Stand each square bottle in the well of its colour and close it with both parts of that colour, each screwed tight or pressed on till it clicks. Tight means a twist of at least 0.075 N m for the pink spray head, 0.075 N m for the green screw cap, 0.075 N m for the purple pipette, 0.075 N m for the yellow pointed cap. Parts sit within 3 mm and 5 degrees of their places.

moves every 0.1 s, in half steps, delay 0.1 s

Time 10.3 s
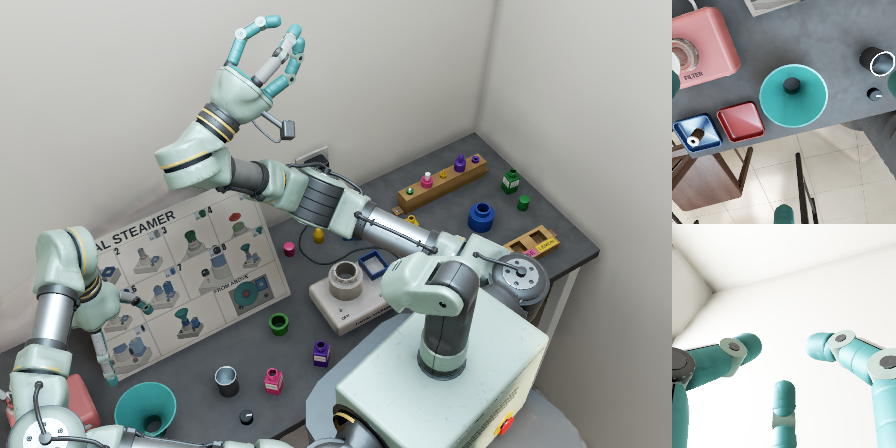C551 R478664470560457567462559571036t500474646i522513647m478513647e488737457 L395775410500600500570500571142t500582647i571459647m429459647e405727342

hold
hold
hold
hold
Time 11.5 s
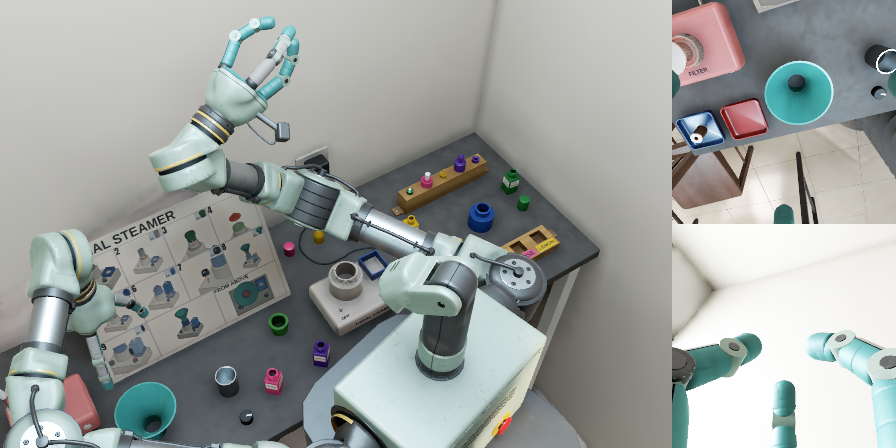C551 R478664471560457568462559571036t500474646i522513647m478513647e487737456 L395775410500600500570500571142t500582647i571459647m429459647e404728341

R504498499
R508498499502502502500
R516498499507506503500
R527498494513512506500
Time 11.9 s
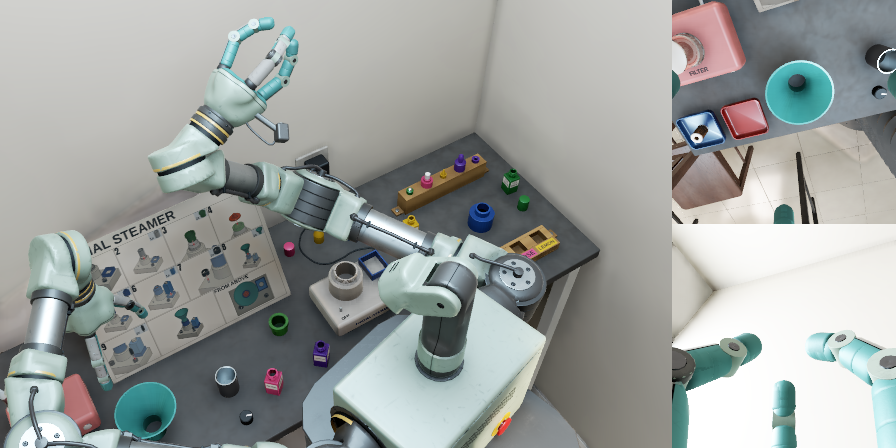C551 R478664471561457567462558572036t500474646i522513647m478513647e487737456 L395775409500600500570500571142t500582647i571459647m429459647e404728341

R541498487522520509500
R551502478532528511500
R559506466541538514500
R565514453551544516500
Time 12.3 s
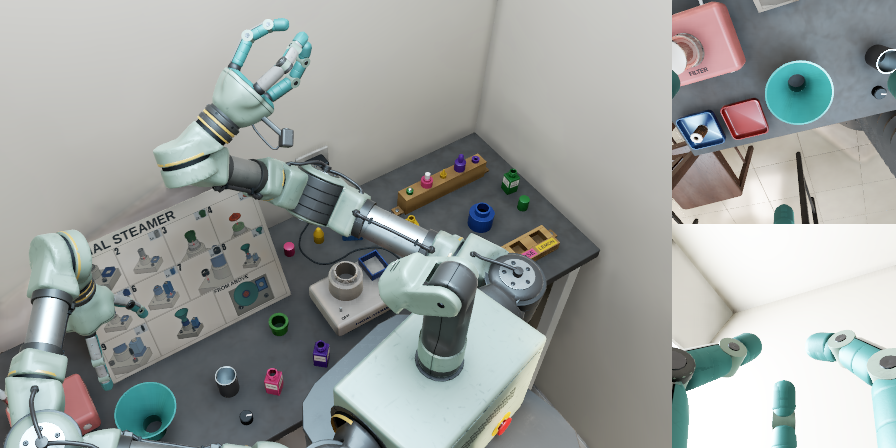C551 R485664467571452551470545584036t500474646i522513647m478513647e489739462 L395775410500600500570500571142t500582647i571459647m429459647e404728341

R566526441561552517500e531532556
R559540428571556513500
R547560416579562510500
R532580406586566507500e556542574
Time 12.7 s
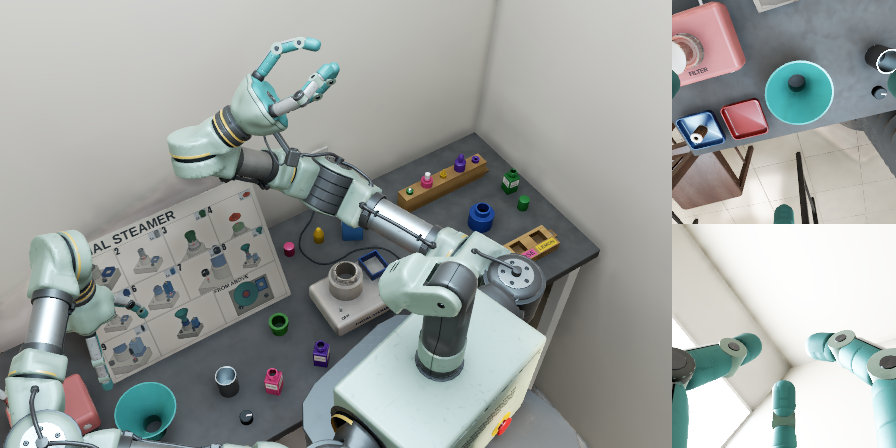C551 R494670455584447509495509599036t500474646i522513647m478513647e496744472 L395775410500600500570500571142t500582647i571459647m429459647e404728341

R515604402591570502500e565544577
R493628404596572495500e568548574 Le499504506
R474654413598572491500e576548573 Le499502506
R458676430599572484500e580548568
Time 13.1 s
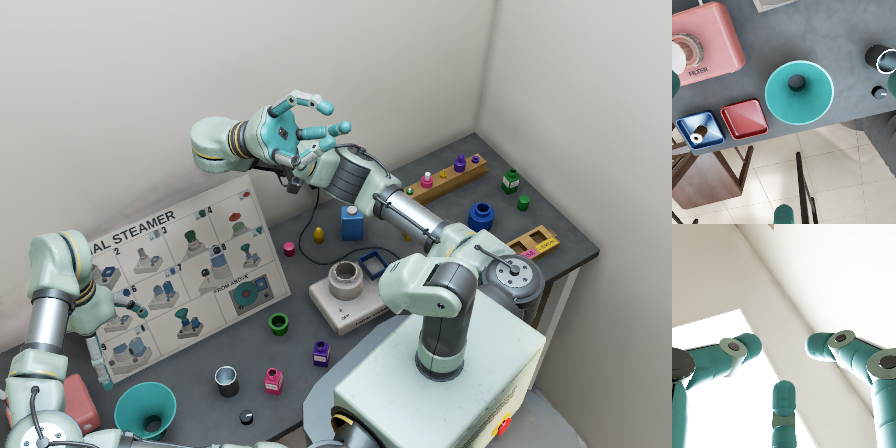C551 R494689438576457452531460586036t500474646i522513647m478513647e507751485 L395775410500600500570500572142t500582647i571459647m429459647e404728341

R447698450598572480500e587550565
R443714473597572474500e593548562
R443722497593570473500e594542556
R449724520589566472500e595536550
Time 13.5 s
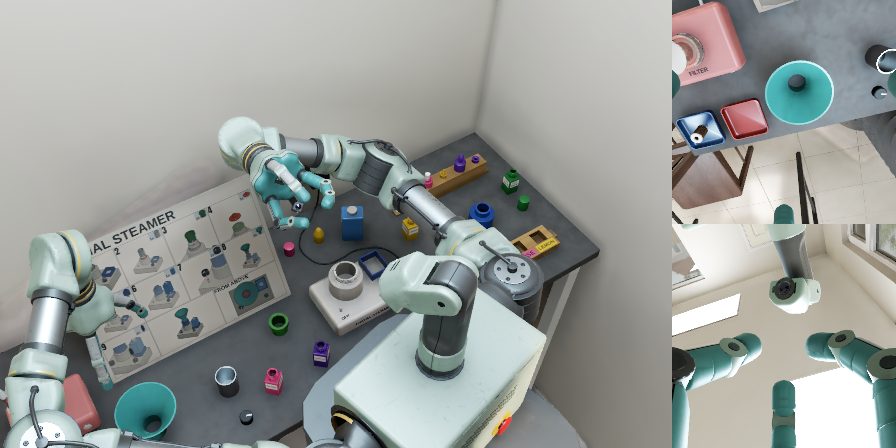C551 R484722431545486412548420537036t500474646i522513647m478513647e521759495 L395775410500600500570500571142t500582647i571459647m429459647e404728340

R458720539582562471500e590530542
R468708556577558472500e585528535
R480694564569552473500e582524530
R491674570561546476500e572522523
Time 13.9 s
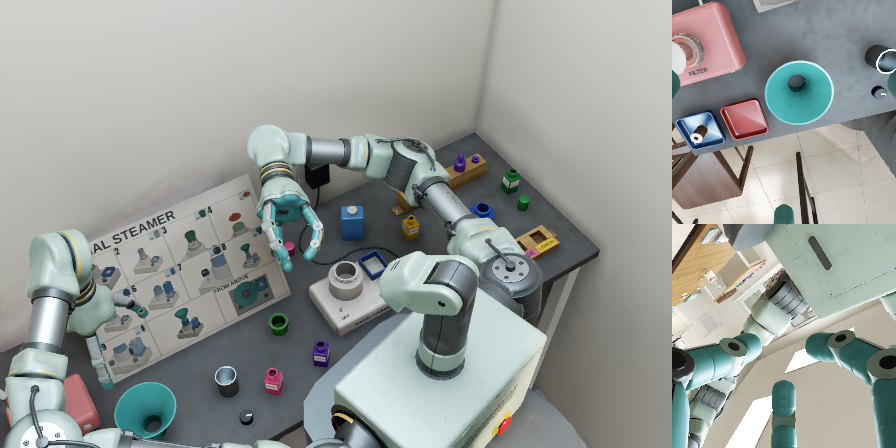C551 R477758438514522404538409484036t500474646i522513647m478513647e536764502 L395775410500600500570500571142t500582647i571459647m429459647e404728340

R499652569553540479500e564516518
R506624564544532483500e553512514
R508598553536526486500e540508510
R509572541527518490500
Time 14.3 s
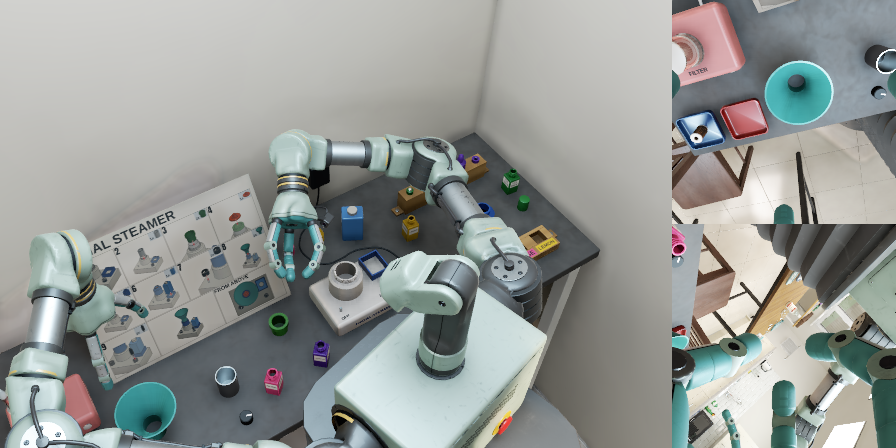C551 R476781448499546411522413455036t500474646i522513647m478513647e546767504 L395775410500600500570500571142t500582647i571459647m429459647e404728340

R506544525517512493500
R506522513510506496500
R505506503
hold
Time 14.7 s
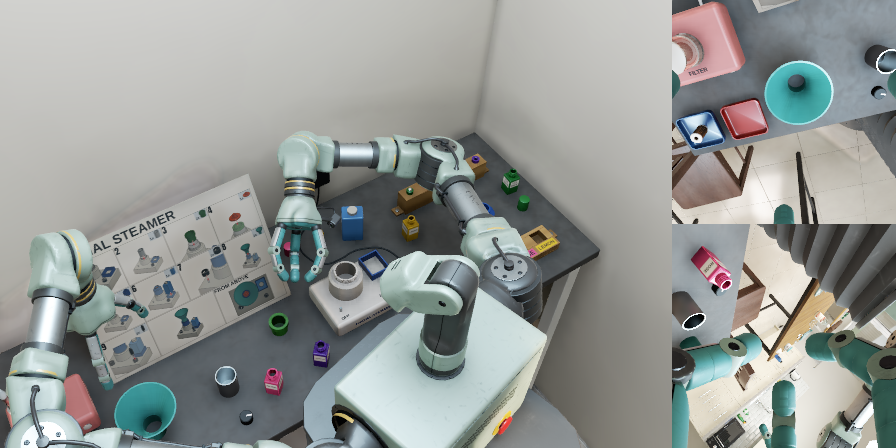C551 R477788452496553415516417447036t500474646i522513647m478513647e549767505 L395775410500600500570500571142t500582647i571459647m429459647e404728340

hold
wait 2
R500498500
hold
hold
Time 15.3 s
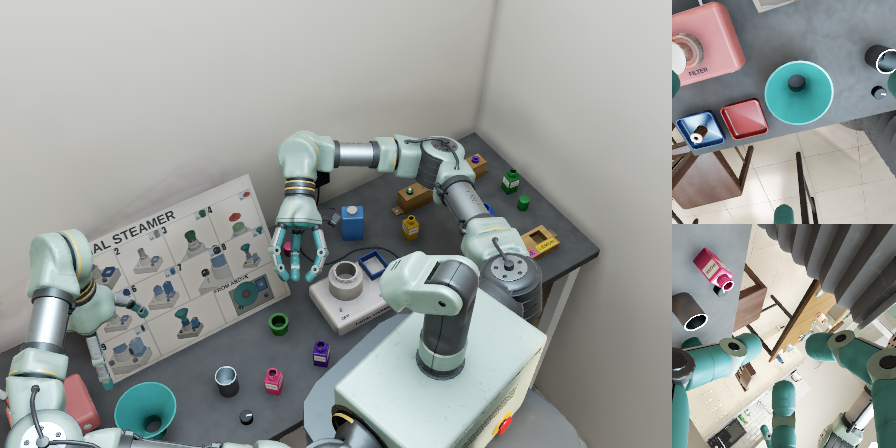C551 R476787452496553415516417447036t500474646i522513647m478513647e549767505 L395775410500600500570500571142t500582647i571459647m429459647e404728340

hold
hold
R498502486511496502500
R492508473525490504500
R482518450544482509500
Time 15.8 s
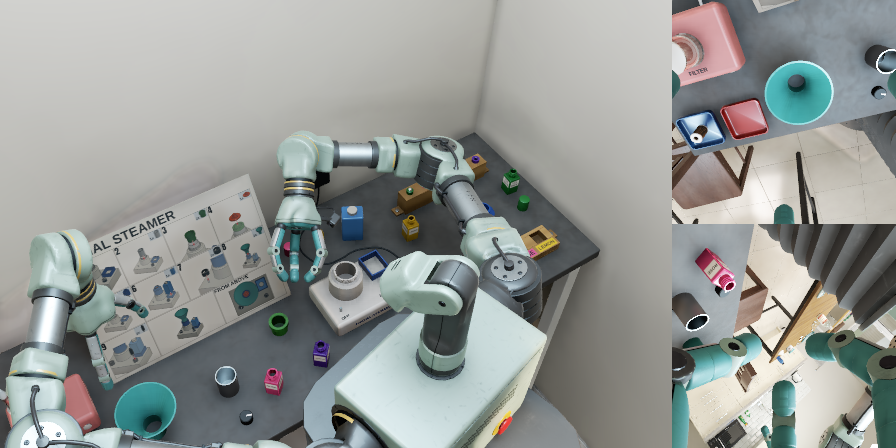C551 R476788451497557418518419444036t500474646i522513647m478513647e547766505 L395775410500600500570500571142t500582647i571459647m429459647e404728340

R473530431560474511500
R467542418569470513500
R464552411571470513500
R466560412569472513500
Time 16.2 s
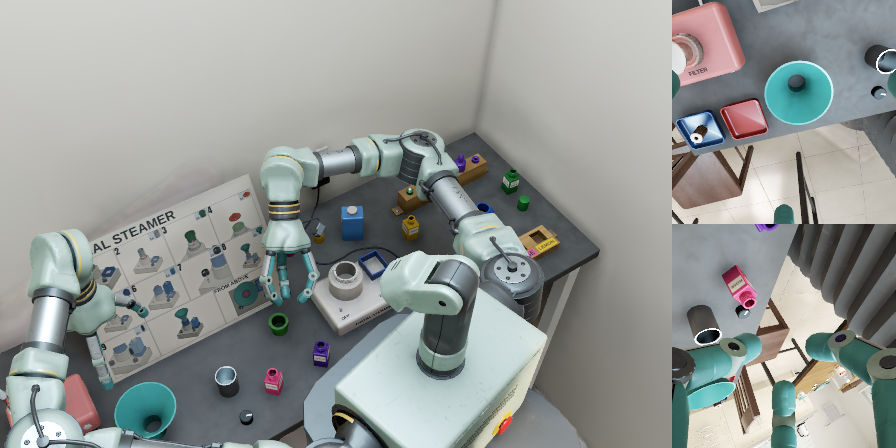C551 R471795440503581442533444424036t500474646i522513647m478513647e534758501 L395775410500600500570500571142t500582647i571459647m429459647e404728340

R468566414565472514500
R471574420563474514500
R474578427559474513500
R480584438554478512500
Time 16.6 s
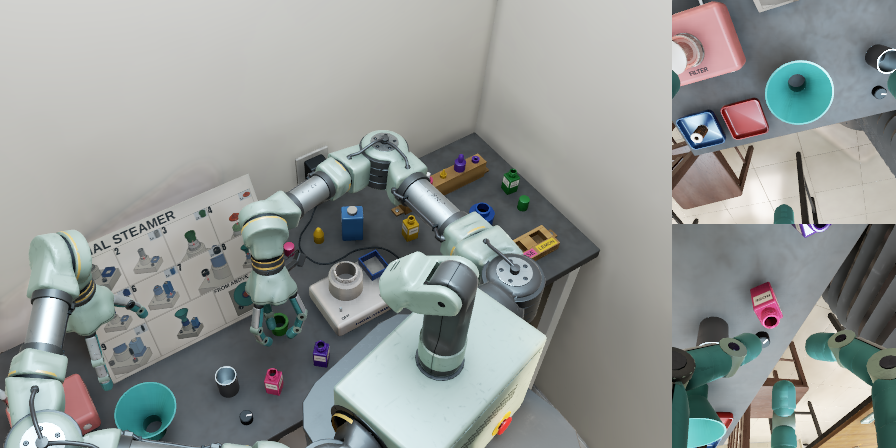C551 R466808428504597474548476416036t500474646i522513647m478513647e515752491 L395775409500600500570500571142t500582647i571459647m429459647e404728340

R484582452548480511500
R491574467538484508500
R497558480525488506500
R501534492
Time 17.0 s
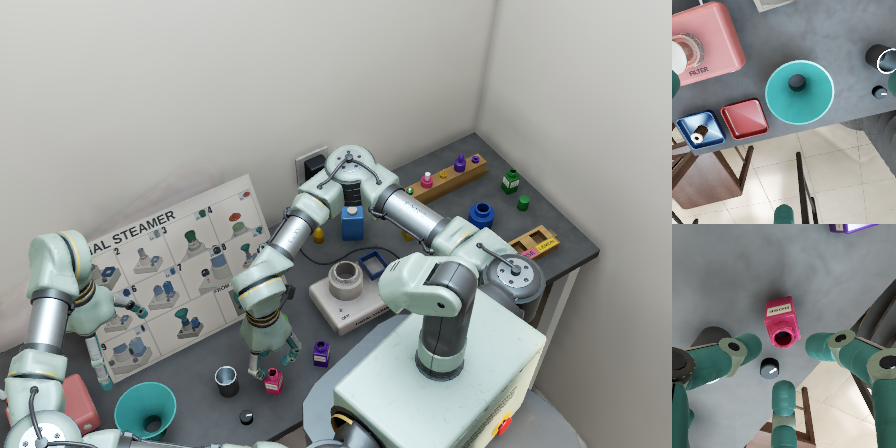C551 R463820422500600498557498418036t500474646i522513647m478513647e503751481 L395775409500600500570500571142t500582647i571459647m429459647e404728341

hold
hold
hold
hold
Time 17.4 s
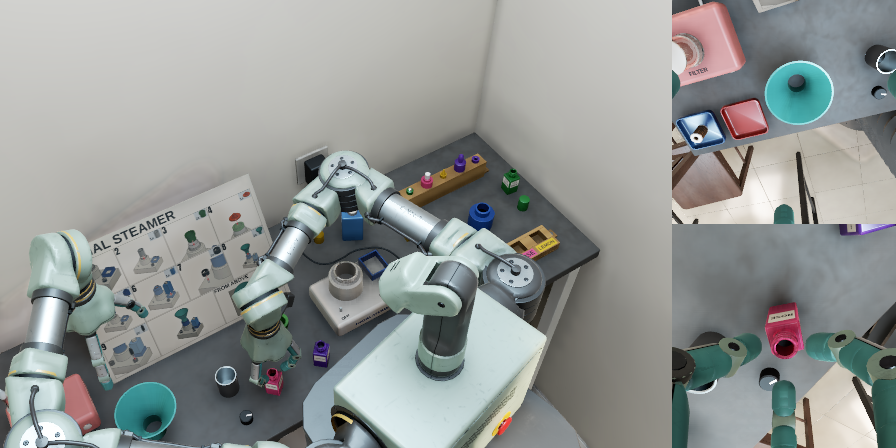C551 R463822422500600500558500418036t500474646i522513647m478513647e502752480 L395775410500600500570500571142t500582647i571459647m429459647e404728341

R504510499
R504520501502502500500
R504532501
R504532501
R504522499
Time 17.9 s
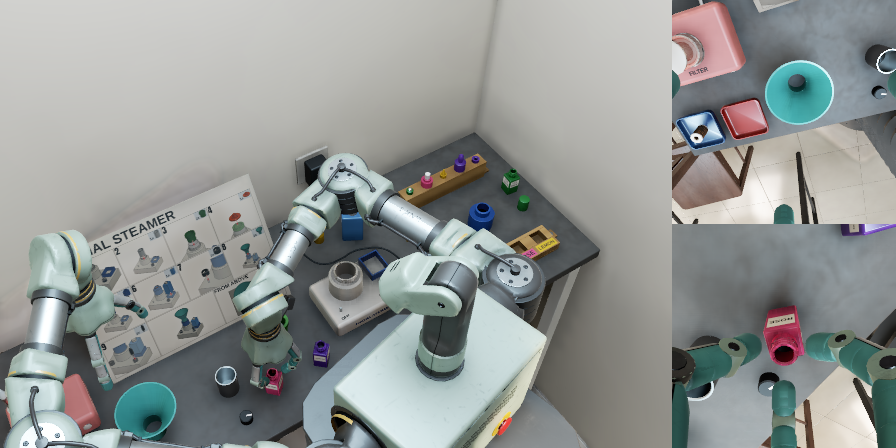C551 R463825422500600500557500418036t500474646i522513647m478513647e502754480 L395775409500600500570500571142t500582647i571459647m429459647e404728341

hold
hold
Rt500504500i496498500m504498500
hold
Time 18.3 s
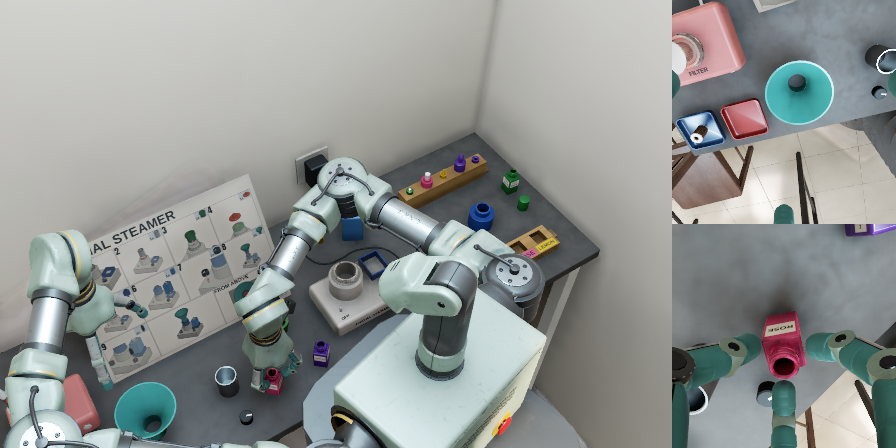C551 R463828422500600500557500418036t500474646i522513647m478513647e501756479 L395775410500600500570500571142t500582647i571459647m429459647e404728341

Rt500505500i495497500m505497500
Rt500505500i495497500m505497500
Rt500504500i495497500m505497500
Rt500505500i495497500m505497500
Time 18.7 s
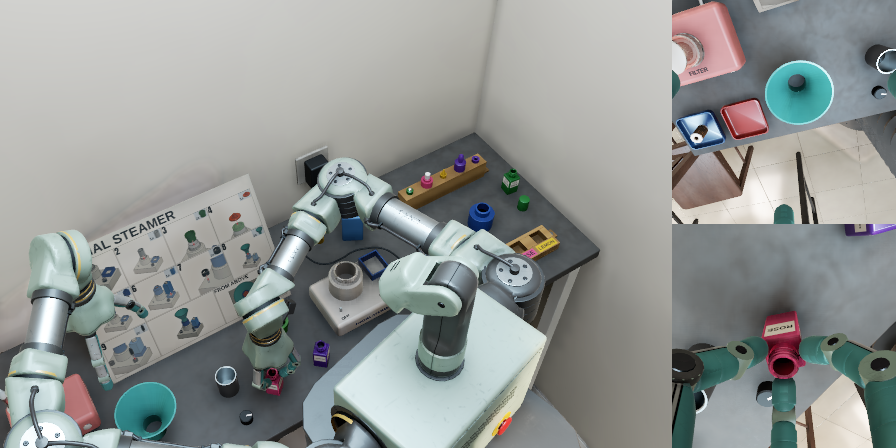C551 R463828422500600500557500418022t500480646i516509647m484509647e501756479 L395775410500600500570500571142t500582647i571459647m429459647e404728341

Rt500504500i495497500m505497500
Rt500501500i498499499m502499499
Rt500504498i493496496m507496496
Rt500509495i487492492m513492492
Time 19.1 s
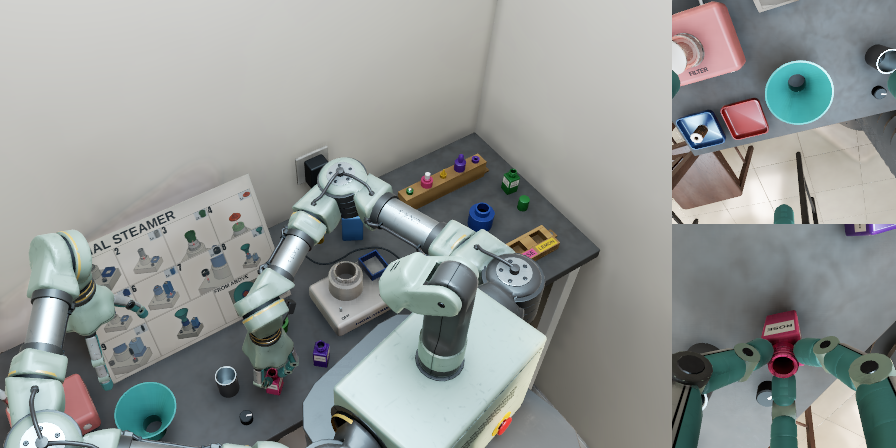C551 R463828422500600500557500418018t500482647i514508647m486508647e501756479 L395775409500600500570500571142t500582647i571459647m429459647e404728341

Rt500513493i483490489m517490489
Ri483491490m516491490
hold
Rm516491491
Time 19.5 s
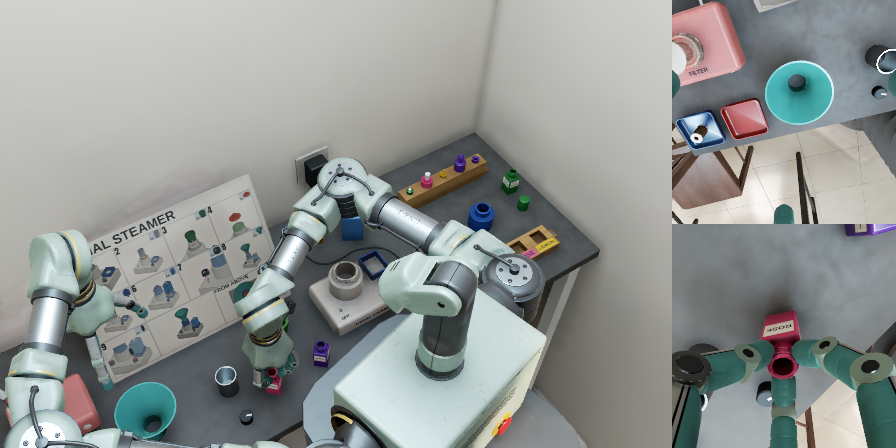C551 R463828422500600500557500418015t500484646i513507646m487507646e501756479 L395775410500600500570500571142t500582647i571459647m429459647e404728341

Ri484491491
hold
hold
hold
hold
R502498502
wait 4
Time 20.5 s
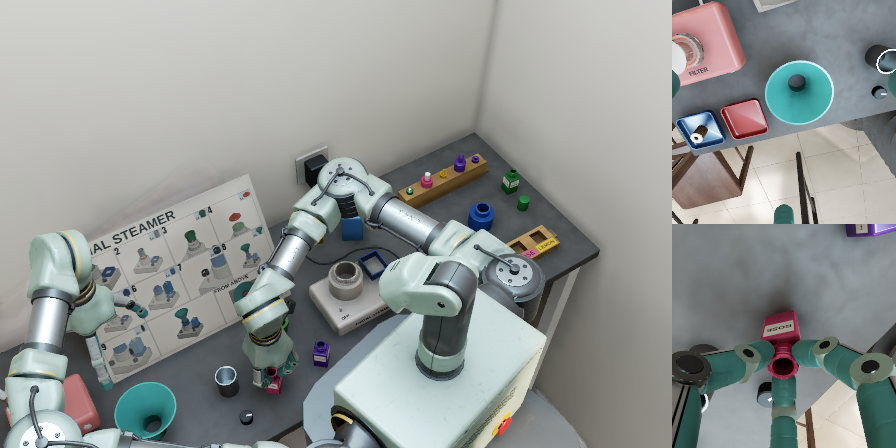C551 R463828422500600500557500418015t500484646i513507646m487507646e502756479 L395775410500600500570500571142t500582647i571459647m429459647e404728341

R506474501
R509448505
R517420518498496500500
R530404534498494500500
R549398555498490500500
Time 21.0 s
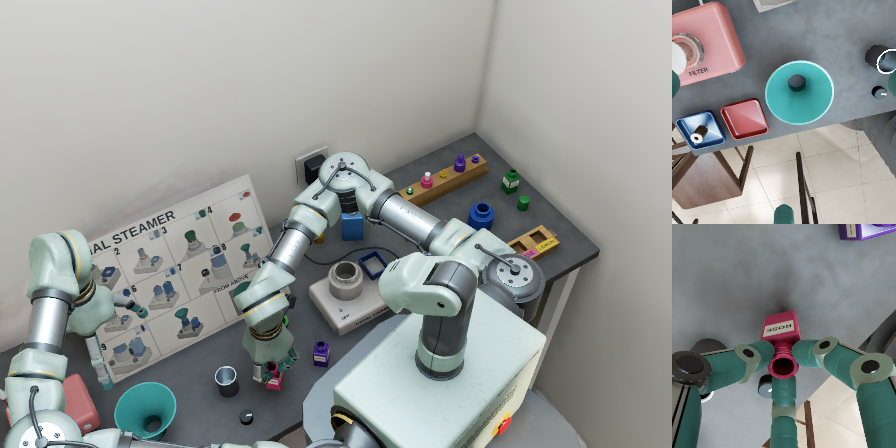C551 R464821423500600500558500418015t500484646i513507646m487507646e504749482 L395775409500600500570500571142t500582647i571459647m429459647e404728341

R566398575500486500500
R583406592500482500500
R597414602500480500500
R608426606500480498500
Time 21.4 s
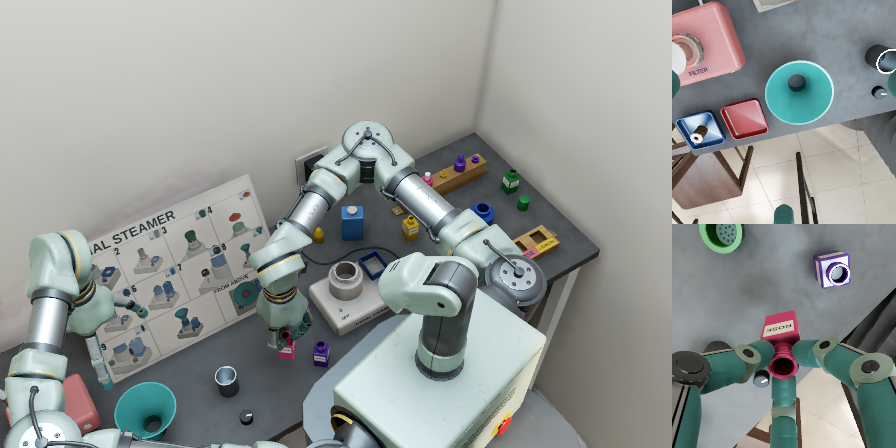C551 R473807433499600500563500422015t500484646i513507646m487507646e514740490 L395775410500600500570500571142t500582647i571459647m429459647e404728341

R614436607500480498500
R620446608500478498500
R624454608500478500500
R628462605502478500500
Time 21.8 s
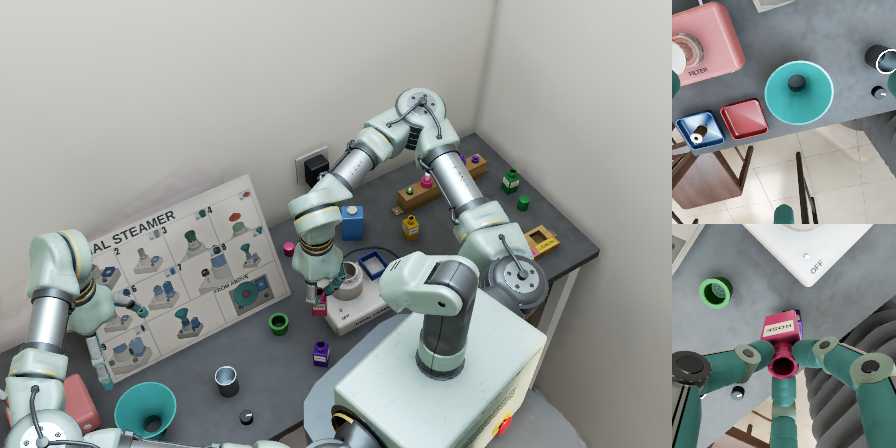C551 R492795453500600499573500431015t500484646i513507646m487507646e546731503 L395775410500600500570500571142t500582647i571459647m429459647e404728340

R634468602502480500500
R637476598502480500500
R640480593500480498500
R644486589500478498500
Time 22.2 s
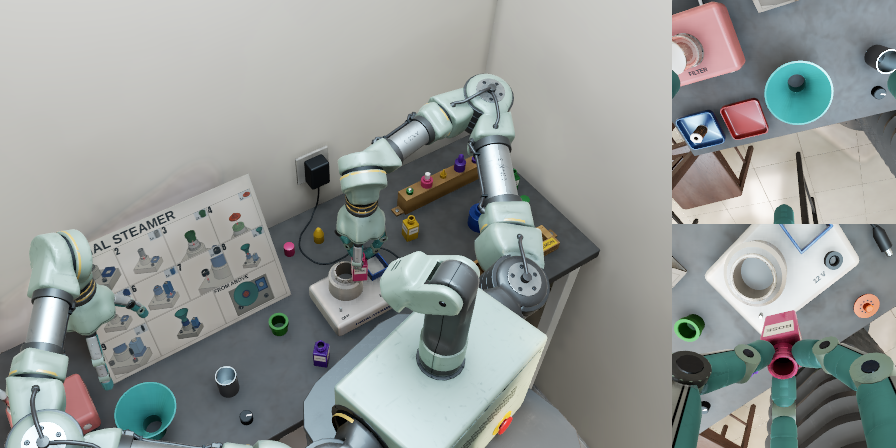C551 R510791468499600500579501439015t500484646i513507646m487507646e570730506 L395775410500600500570500571142t500582647i571459647m429459647e404728340

R645490586500478498500
R649496582502478500500
R650502577502478500500
R653508571502478500500
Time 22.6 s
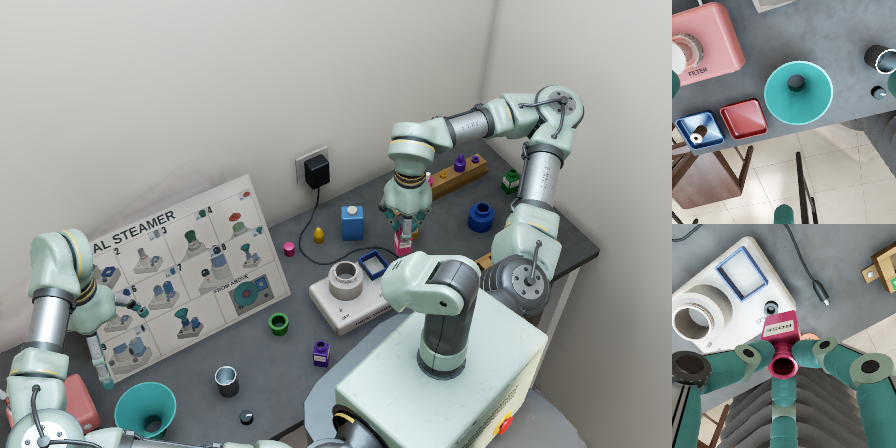C551 R536790484499600499586500450015t500484646i513507646m487508646e609738498 L395774410500600500570500571142t500582647i571459647m429459647e404728341

R654514567502478498500
R656520562502480498500
R657528558502480498500
R656536552500480498500e594590404
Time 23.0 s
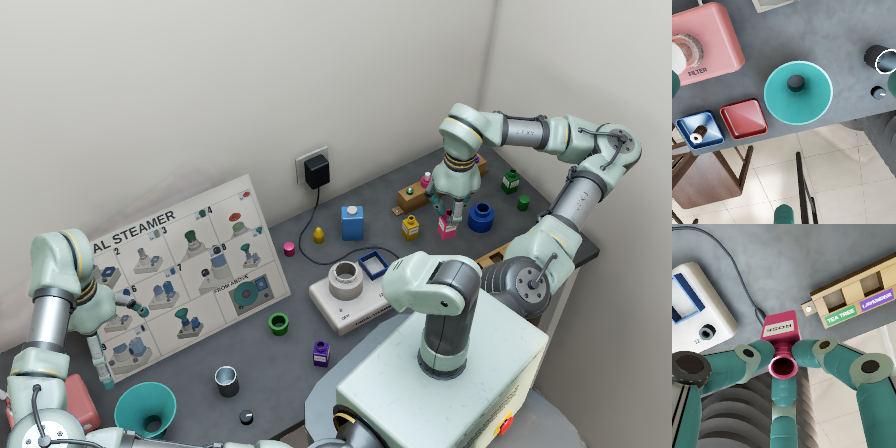C551 R560792495499600500592501460015t500484646i513507646m487508646e631753484 L396774410500600500570500571142t500582647i571459647m429459647e404728341

R655546546500478498500e583566400
R650558541502480498500
R643568536501480496500
R624582529503484495500
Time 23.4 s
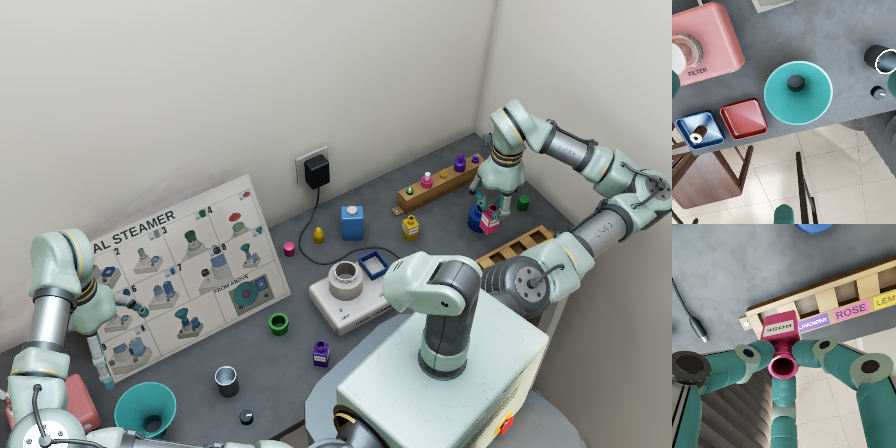C551 R584800503498600499596501471015t500484646i513507646m487508646e644763467 L396774410500600500570500571142t500582647i571459647m429459647e404728341

R600590521502486498500
R567590512e521532452
R541580506502494500500e509532470
R518554501
